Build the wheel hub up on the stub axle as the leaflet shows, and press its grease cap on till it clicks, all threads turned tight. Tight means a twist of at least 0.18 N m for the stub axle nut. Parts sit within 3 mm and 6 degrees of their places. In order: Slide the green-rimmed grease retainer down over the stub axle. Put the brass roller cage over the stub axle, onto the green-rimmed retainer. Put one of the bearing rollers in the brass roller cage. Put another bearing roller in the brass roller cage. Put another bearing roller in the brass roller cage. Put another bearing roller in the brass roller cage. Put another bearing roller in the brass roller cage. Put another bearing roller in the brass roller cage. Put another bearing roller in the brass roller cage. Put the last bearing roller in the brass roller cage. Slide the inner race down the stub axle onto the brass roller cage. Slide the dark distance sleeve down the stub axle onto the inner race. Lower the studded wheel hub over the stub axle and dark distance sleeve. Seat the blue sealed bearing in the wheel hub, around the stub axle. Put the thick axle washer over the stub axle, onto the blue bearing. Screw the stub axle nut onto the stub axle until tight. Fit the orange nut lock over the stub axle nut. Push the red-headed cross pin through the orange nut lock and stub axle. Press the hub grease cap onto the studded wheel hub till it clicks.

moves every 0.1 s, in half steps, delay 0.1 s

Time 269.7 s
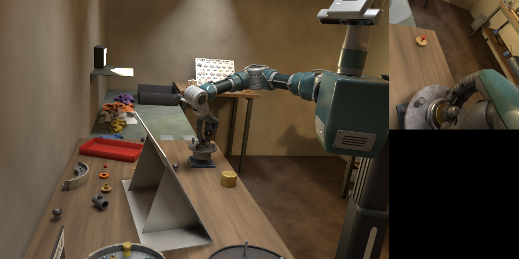C517 R521608578500600500559500581032t515523624i524571625m506570625r490542558l478541552e573542600

Rr500500502l500500502
Rr500500502l500500502
Rr500500502
hold
Rr500500502l501500501
R501498497500484500500e501486502
R501498497500442500500e513470509
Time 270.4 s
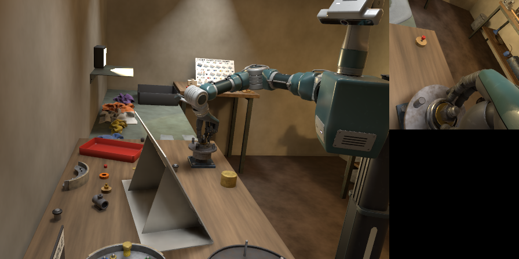C517 R521608578500600500559500581034t515522624i524571625m506571625r490541565l478540558e573542600

R501498497501406502500l500499501
R504498498501390502500e552476533
R504500498501386502500
R503498497500386500500
R503498497500386500500
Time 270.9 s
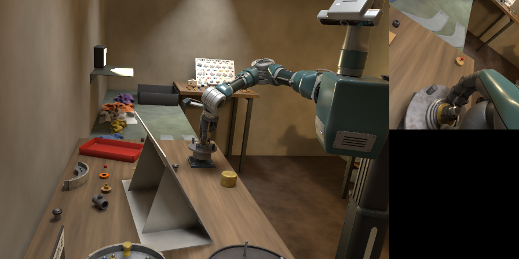C517 R521608578500600500487500599034t515522624i524572625m506571625r490541566l478539559e583535607

R503498497501388502500
R503498497499388503500
R504500498499390503500e603504524
R504498498499394503500
R502498499499408503500
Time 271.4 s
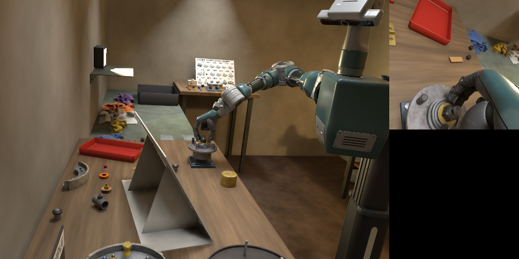C517 R522609578501600500409501542034t515522624i524572625m506571625r490541566l478539559e608537616

R500500500498420501500
R500498500498428501500
R500498500500430500500
R503498501501432502500
R502498499501434502500
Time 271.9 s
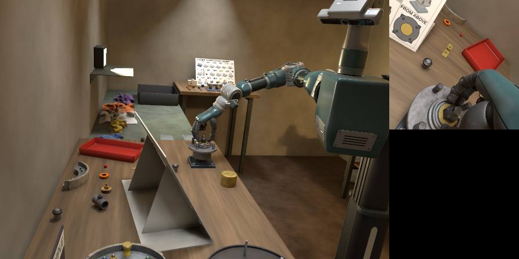C517 R522609578501600500404501472034t515522624i524572625m506571625r490541566l478539559e617537617

R502498499501430502500
R501498497500422500500
R501498497498416501500
R501498497498406501500
R501498497501394502500
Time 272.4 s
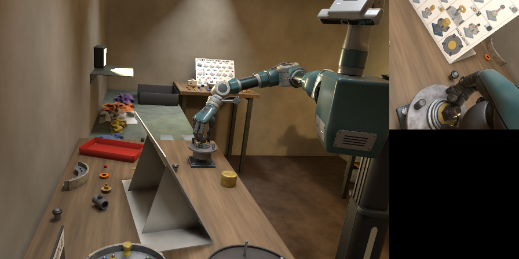C517 R522609579501600500441501419034t515522624i524572625m506571625r490541566l478539559e610538616

R501498497501388502500
R501498497500386500500t500502500i500498500m501499500e407534465
R501498497500386500500t500505500i500495500m501496500
R503500497502390499500t500506500i500493500m500494500
R501498497502426499500t500510500i500490500m500490500
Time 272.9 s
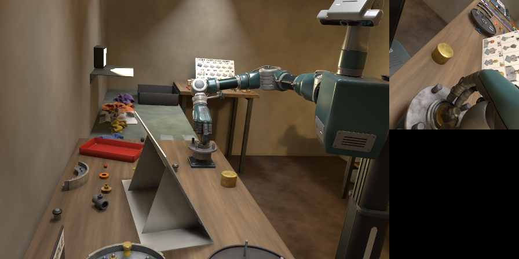C517 R522609579500600499533499405030t515524624i524569625m507570625r490541566l478539559e588544610

R502498499502468499500t501506499i499497500m500498500r500500499
Rt501516495i498494498m500495498r500500497l501501498
Rt502527489i498489495m499490494
Rt504530487i498486494m499487493r500500497l501500497
R503498497502504499500t504531487i498484494m499484493r500500497l501500498
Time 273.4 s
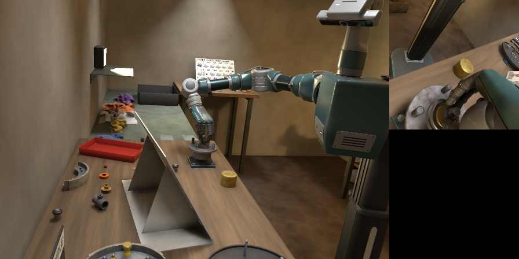C517 R521609579500600499562499421018t514531624i523563625m506564625r490541564l479540558e581544606

R504498494500536500500t503526489i498487496m500486494l500500498e521496512
R505498496501574502500t503529488i498486496m500484494r500500497l500500498
R505498496501598502500t503530487l500500498
R505498496500604500500r500501497l500501498
R503500497499604498500r500501497l500501498e584492530
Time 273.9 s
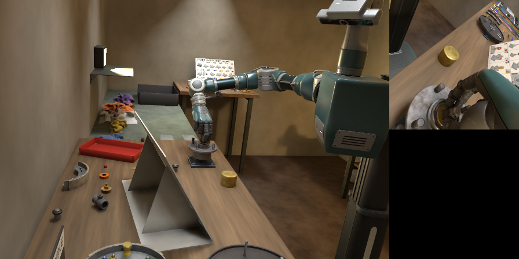C517 R522609579500600500524501403016t515531624i524561625m507564625r490540560l479540554e591544611

R503500497500604500500
R505500496500602500500r500501498l500501498
R505500496500600500500
R503500497500590500500
R503500497500582500500
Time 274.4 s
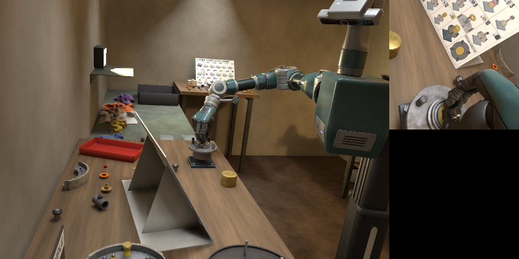C517 R522609579501600500439501421015t515532624i524561625m507564625r490542556l478541551e611542617

R503500497500576500500
R503500497500574500500
R503500497500572500500
R503500497500572500500
R501500497502578499500t507529487i497488495m498482491r499501499
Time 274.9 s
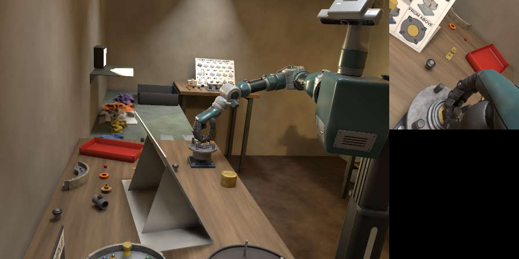C517 R522609578501600500403501476016t512532623i524560625m507565625r490542556l478541551e618541617

R502500499502584499500
R502500499502592499500t509529488e447504493
R501500502500598500500
R502498504502604499500t515528488i497490496m500480491
R502498504501606497500e405508475
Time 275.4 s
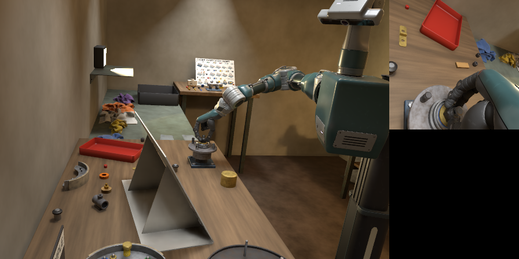C517 R521609577500600499412500548014t506534622i525558624m505566625r489543556l478541551e608542616

R503498503501606497500t520528488
R501498497501604497500i496487495m500484493
R501498497501606497500t522528488e414514460
R497496493500604500500t513529488i496483494m500488495e423504460
R490496493500574500500t510521492i497487496m500496499r500500501l500500501e441492467
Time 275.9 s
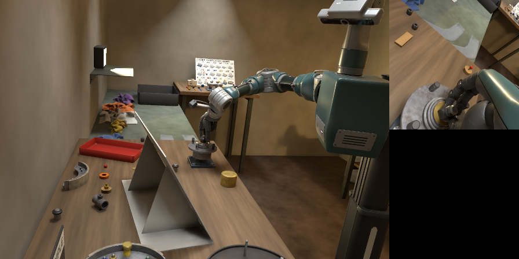C517 R523609579501600500485500599006t507537621i524562625m506554621r489543556l478541551e586546608

R490496492500536500500t507498501i498499499m500508503r501497503l501498503
Rt506477506i500509500m500517504r501498506l501498504
Rt505472507i500511500m501519504r500499508l501498507
Rt508469507i500511501
R495508494497498499500t512472506i499505501r500500504
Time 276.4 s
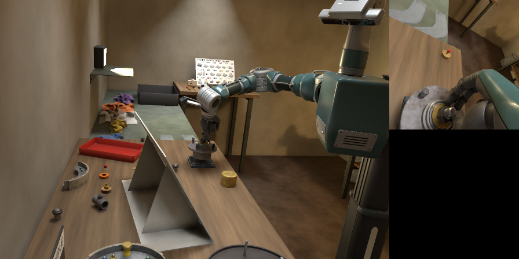C517 R522607579500600501519499598014t505539619i524568625m506568625r490540562l479539556e579545604

Rt507490501i500501500m500501500r500500502
Rt502502500i500499500l500500501
R505496498t499506499
Rt498505500
Rt499503500
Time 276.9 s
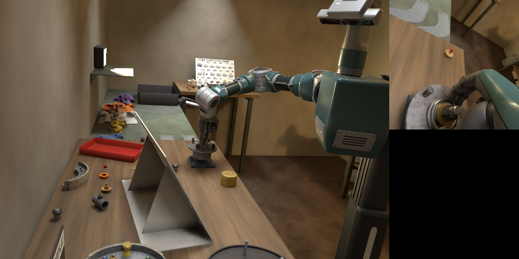C517 R521609578500600500518500598039t516518625i524573626m507573625r490540566l478539560e579545604

hold
Rt500499500i500501500m500501500
R501480497t500494500i500506500m500506500e501482502
R501454497e499454503
R499440494501488502500e503438501
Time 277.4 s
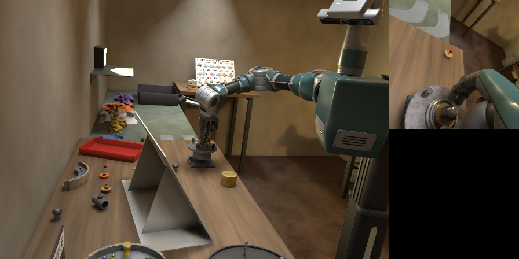C517 R521606578500600500518500598043t515518625i524576626m507576625r490540566l478539560e579544604

R494444487500472500500e504434500
R487464482500458500500e507452501
R482484480500450500500e511476504
R482496480500446500500e515494509
R484498479500444500500e518496510
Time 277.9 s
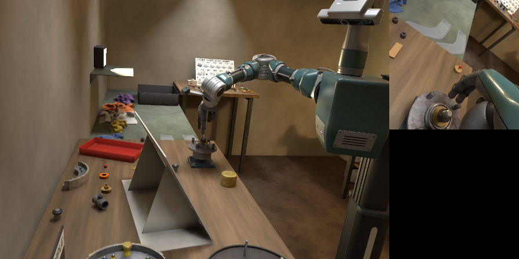C517 R518597575500600500487500599048t515515625i524578626m507579625r490540566l478539560e580531605

R483498477501444502500
R482498475501444502500
R483498477501444502500
R483498477500444500500
R484500479500446500500
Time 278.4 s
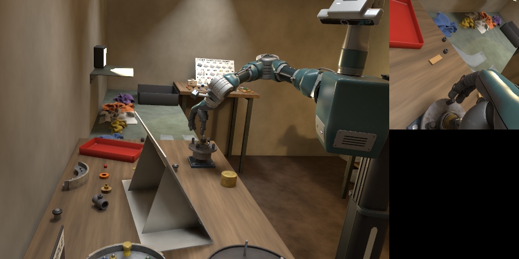C517 R513597570500600501441500580048t515515625i524578626m507579625r490540566l478539560e584530607

R481500478499446503500
R483498477499444503500
R483498477501444502500
R483498477500444500500
R481498478500444500500
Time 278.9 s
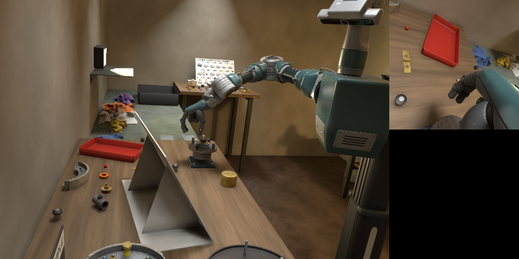C517 R508597565500600501410500543048t515515625i524578626m507579625r490540566l478539560e590532610

R482498480499444503500
R484498479499446503500e511498504
R484498479498446501500e502494499
R483498477500444500500e494494496
R488500483501460502500
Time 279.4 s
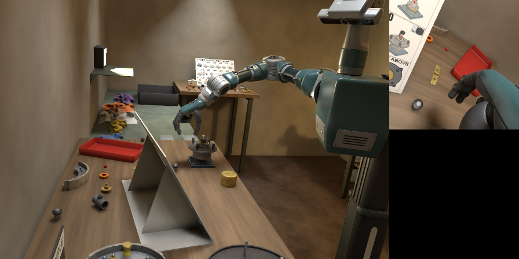C517 R503597559500600500400500495048t515515625i524578626m507579625r490540566l478539560e592532611

R496498491501482502500
hold
hold
R501498497500500500500
R501500497 B504500500
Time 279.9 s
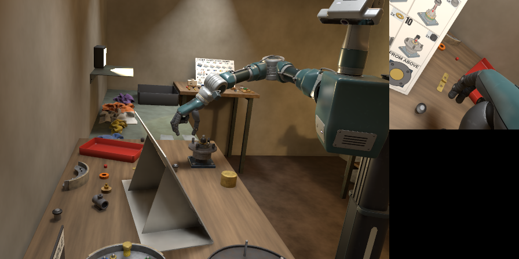C517 R502597558499600500402499482048t515515625i524578626m507579625r490540566l478539560e592531611

B513498500
B526497501
B537495501
B545494502
B548494501
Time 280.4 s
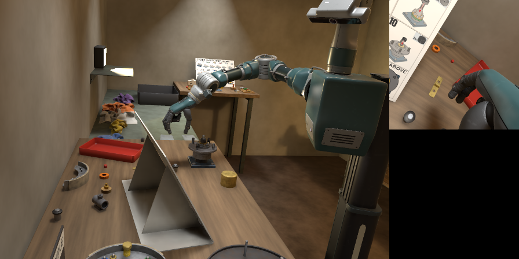C517 R491597561499600500402499481048t515515625i524578626m507579625r490540566l478539560e583531613

B547494501
B542495501
B534495501
B524497501
B511498500
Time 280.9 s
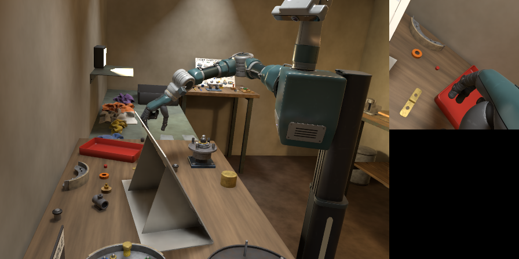C517 R469597567500600500402500481048t515515625i524578626m507579625r490540566l478539560e561531620

hold
hold
hold
hold
hold
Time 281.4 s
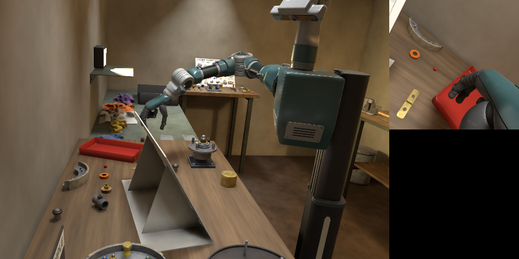C517 R469596567499600500402499481048t515515625i524578626m507579625r490540566l478539560e558531621

hold
hold
hold
R475508494500488500500
R445518490500476500500
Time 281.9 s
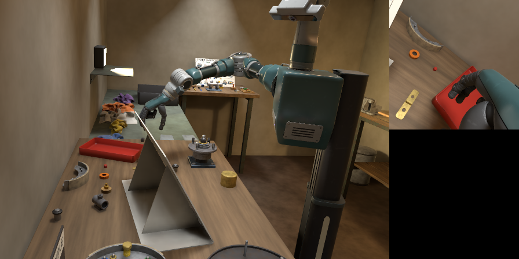C517 R468597567500600500402500480048t515515625i524578626m507579625r490540566l478539560e558531621

R416530483500464500500
R402534476501458502500
R398538463501450502500
R401542450501444502500
R415544433501442502500
